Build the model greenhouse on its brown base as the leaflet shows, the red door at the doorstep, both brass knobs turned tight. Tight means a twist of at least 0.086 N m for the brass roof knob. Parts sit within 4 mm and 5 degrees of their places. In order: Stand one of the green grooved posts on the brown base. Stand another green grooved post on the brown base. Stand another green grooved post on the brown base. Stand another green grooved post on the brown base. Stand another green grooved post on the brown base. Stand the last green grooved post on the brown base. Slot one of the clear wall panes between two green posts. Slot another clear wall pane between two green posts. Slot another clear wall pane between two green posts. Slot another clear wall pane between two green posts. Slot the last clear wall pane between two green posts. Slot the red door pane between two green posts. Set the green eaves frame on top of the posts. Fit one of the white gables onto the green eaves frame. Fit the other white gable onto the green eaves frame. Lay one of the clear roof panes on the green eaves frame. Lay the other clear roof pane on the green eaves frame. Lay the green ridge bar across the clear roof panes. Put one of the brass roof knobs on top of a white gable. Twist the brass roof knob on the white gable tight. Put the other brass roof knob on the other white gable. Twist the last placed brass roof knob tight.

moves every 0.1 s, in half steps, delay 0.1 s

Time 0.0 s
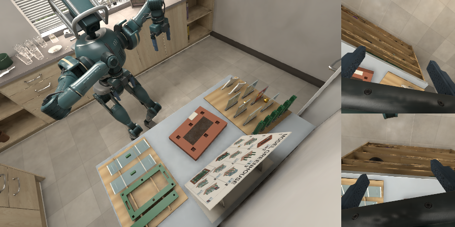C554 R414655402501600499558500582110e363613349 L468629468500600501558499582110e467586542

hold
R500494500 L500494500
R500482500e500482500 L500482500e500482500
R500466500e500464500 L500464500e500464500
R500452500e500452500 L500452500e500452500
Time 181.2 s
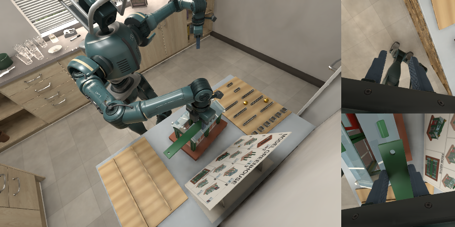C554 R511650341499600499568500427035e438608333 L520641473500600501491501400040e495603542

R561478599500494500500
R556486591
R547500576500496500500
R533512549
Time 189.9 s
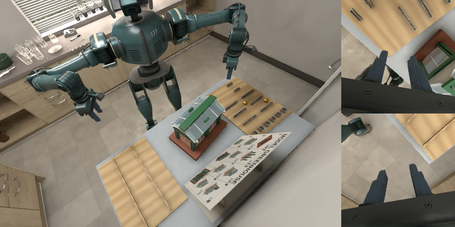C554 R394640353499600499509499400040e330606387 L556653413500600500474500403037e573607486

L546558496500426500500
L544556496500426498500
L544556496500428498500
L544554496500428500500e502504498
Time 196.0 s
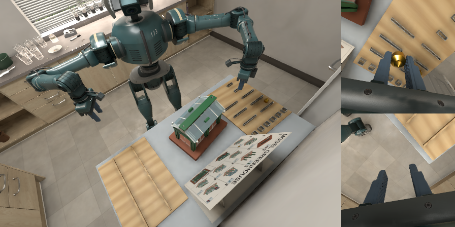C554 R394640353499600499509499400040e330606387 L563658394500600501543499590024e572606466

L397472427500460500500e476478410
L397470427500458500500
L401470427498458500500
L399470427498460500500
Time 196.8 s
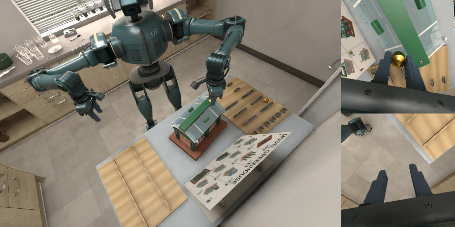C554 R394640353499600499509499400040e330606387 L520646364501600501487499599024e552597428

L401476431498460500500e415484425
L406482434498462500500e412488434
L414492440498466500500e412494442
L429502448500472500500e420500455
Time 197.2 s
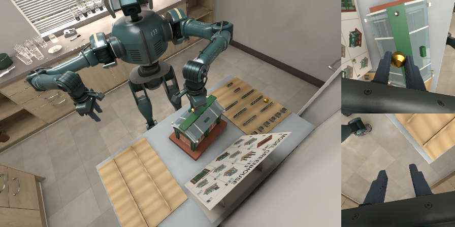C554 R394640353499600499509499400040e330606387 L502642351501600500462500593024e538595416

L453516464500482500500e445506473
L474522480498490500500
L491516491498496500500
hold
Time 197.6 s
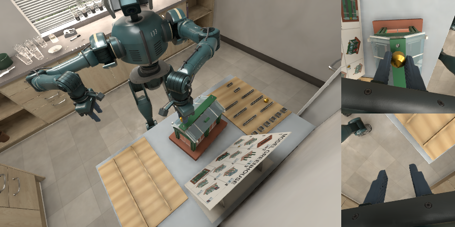C554 R394640353499600499509499400040e330606387 L491645343500600500449500586024e525596409

L500500500
hold
L502502500
L502514500
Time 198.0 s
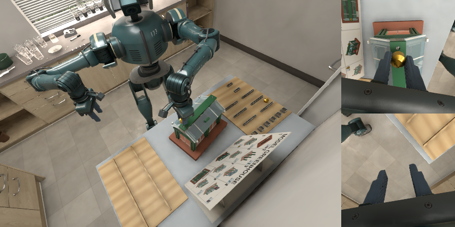C554 R394640353499600499509499400040e330606387 L491645343500600500449500586024e525596409

L502530500
L502538500
L500540498
L500534500
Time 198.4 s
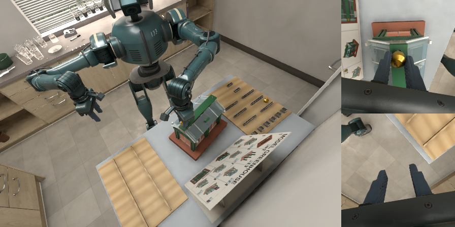C554 R394640353499600499509499400040e330606387 L491652343500600500449500586024e526600409

L500526500
L500514500
hold
hold
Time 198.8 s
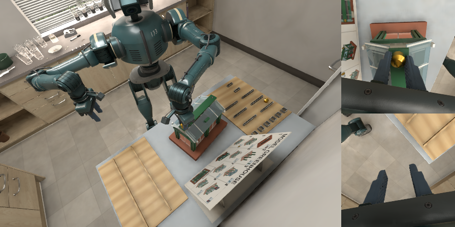C554 R394640353499600499509499400040e330606387 L491656343500600500449500586024e527602409

L500502500500546500506
L500502500500592500500e500500500
L500502500500614500500
L500502500500614500500
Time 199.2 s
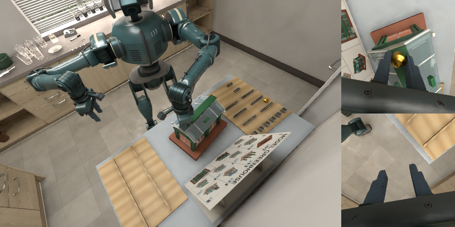C554 R394640353499600499509499400040e330606387 L491656343500600500499500600024e527602409

L500502500500614500500
L500502500500616500500e500500500
L500502500500616500500
L500502500500616500500
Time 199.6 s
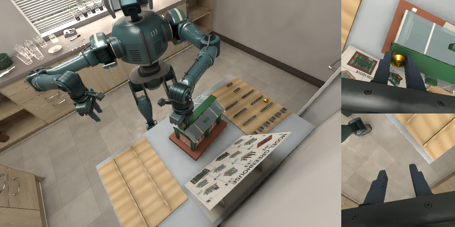C554 R394640353499600499509499400040e330606387 L491656343500600500565500576024e527603409

L500502500500614500500
L500502500500614500500e500500500
L500502500500614500500
L500502500500616500500
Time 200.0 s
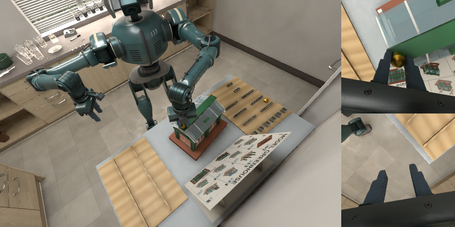C554 R394640353499600499509499400040e330606387 L491656343500600500600500503024e527603409

L500500500500618500500
L500500500500616500500e498498498
L500500500500614500500
L502500500500616500500
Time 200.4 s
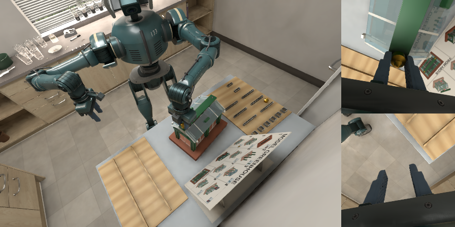C554 R394640353499600499509499400040e330606387 L491656343500600500569500428024e527604409

L502500500500616500500
L502500500500616500500e500498500
L500500500500614500500
L500500500500616500500
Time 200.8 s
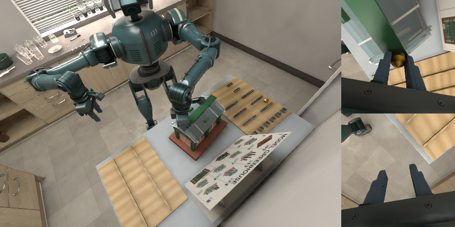C554 R394640353499600499509499400040e330606387 L491656343500600500483500401024e527604409

L500500500500614500500
L500500500500616500500e500500500
L500500500500616500500
L500500500500616500500
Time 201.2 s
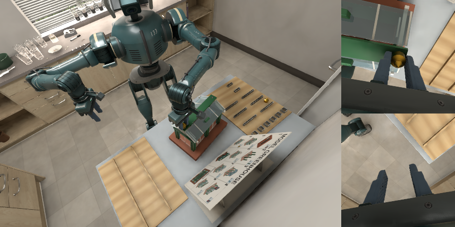C554 R394640353499600499509499400040e330606387 L491656343500600500416500446024e527605409

L500500500500616500500e502496504
L500500500500606500500
L500500500500568500500
L500500500500528500500
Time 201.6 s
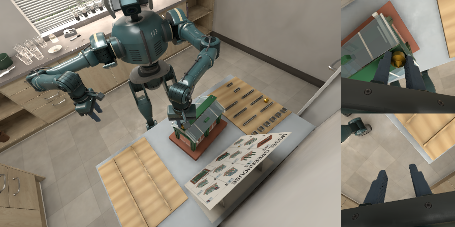C554 R394640353499600499509499400040e330606387 L491656343501600500401501513024e527605409

hold
hold
L500500500500500500510
L500500500500500500509
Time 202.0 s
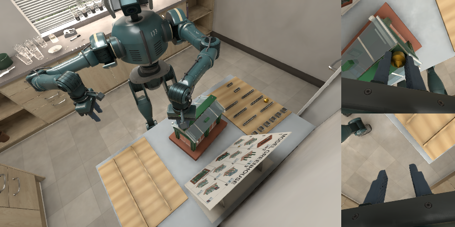C554 R394640353499600499509499400040e330606387 L491656343501600500401501516027e527605409

hold
hold
L500500500500492500500
L500500500500454500500
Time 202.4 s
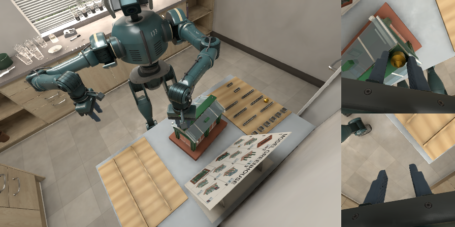C554 R394640353499600499509499400040e330606387 L491656343501600500401501514033e527605409

L500500500500412500500
L500502500500388500500e500498500
L500500500500384500500
L500500500498384500500
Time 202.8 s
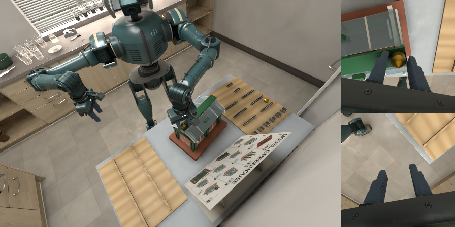C554 R394640353499600499509499400040e330606387 L491656343500600500416500445033e527605409

L500500500500384500500e498496498
L500500500500386500500
L500498500500384500500
L500500500500382500500e500498500
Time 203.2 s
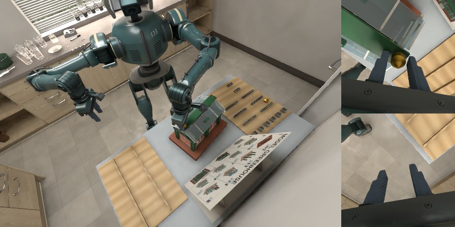C554 R394640353499600499509499400040e330606387 L491656343500600500484500401033e527604409

L500500500500384500500
L500500500500384498500
L500500500500384500500e498498498
L500500500500382500500
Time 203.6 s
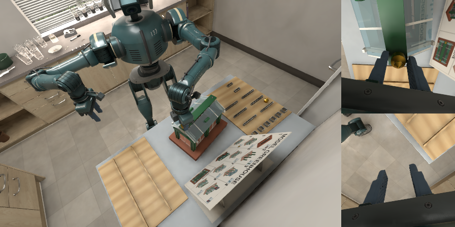C554 R394640353499600499509499400040e330606387 L491656343501600500563499422033e527604409

L500500500500384500500
L500500500500384500500e500494502
L500500500500384500500
L500500500500386500500
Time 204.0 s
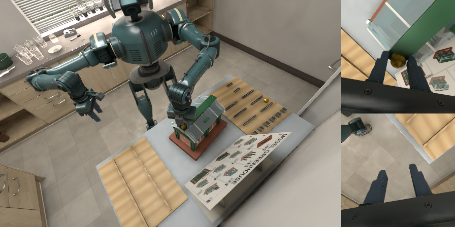C554 R394640353499600499509499400040e330606387 L491656343501600500600499494033e526603409

L500500500500384500500e498496498
L500500500500382500500
L500498500500382500500
L500500502500386500500
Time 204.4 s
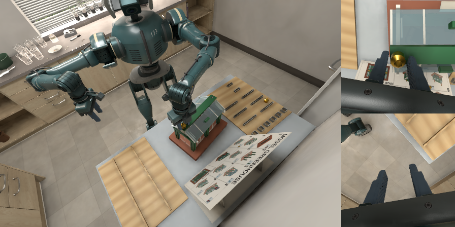C554 R394640353499600499509499400040e330606387 L491656343501600501578499563033e526603409

L500500500500386500500e500494500
L500500500500384500500
L500500500500384500500
L500502500500384498500e500494502
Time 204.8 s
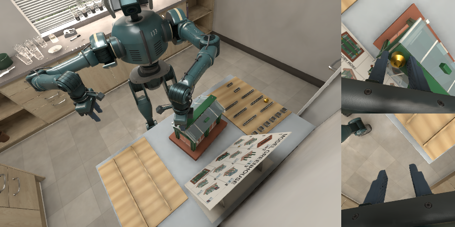C554 R394640353499600499509499400040e330606387 L491656343500600501506499600033e526602409

L500500500500398498488
L498498500498476500500
L500500500500560500500
L502500500500606500500
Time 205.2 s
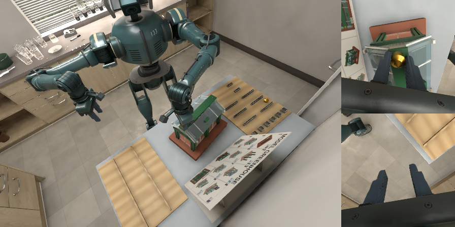C554 R394640353499600499509499400040e330606387 L491656343500600500475500597025e527602409

L500500500500616500500e500500500
L500500500500616500496
L500500500502616500500
L500500500502618500500
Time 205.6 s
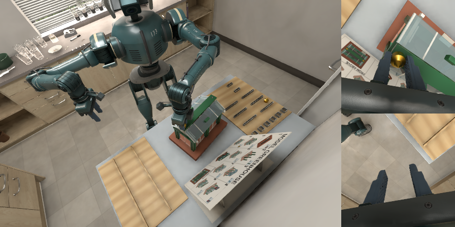C554 R394640353499600499509499400040e330606387 L491656343501600500555499584025e526603409

L500500500500618500500e500498500
L502500500500616500500
L502500500500616500500
L500500500502616500500
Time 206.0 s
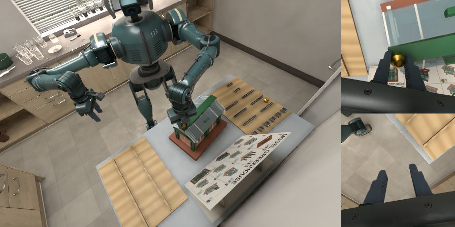C554 R394640353499600499509499400040e330606387 L491656343501600500599499515025e527603409

L500500500502616500500e498500500
L500500500500616500500
L500500500500618500500
L500500500500618500500e500498500
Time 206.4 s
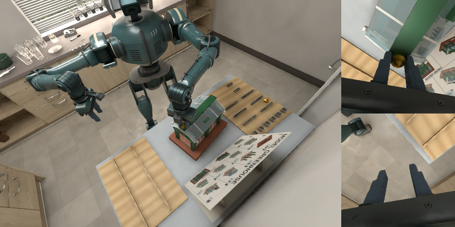C554 R394640353499600499509499400040e330606387 L491656343501600500583499445025e527604409

L500500500500616500500
L500500500500616500500
L500500500500616500500
L500500500500616500500e502500502
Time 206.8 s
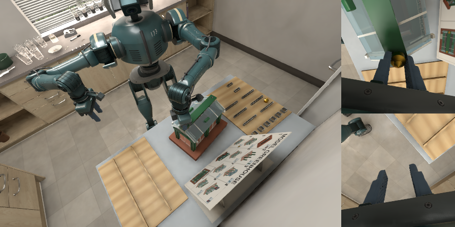C554 R394640353499600499509499400040e330606387 L491656343501600500505500400025e527605409

L500500500500618500500
L500500500500616500500
L500500500502616500500e498498500
L500500500502616500500
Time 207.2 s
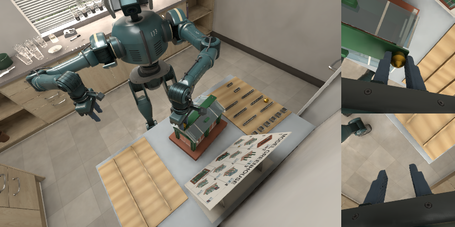C554 R394640353499600499509499400040e330606387 L491656343500600500429500430025e527605409

L500500500500616500500
L500500500500616500500
L500500500500608500500e500498500
L500500500500570500500
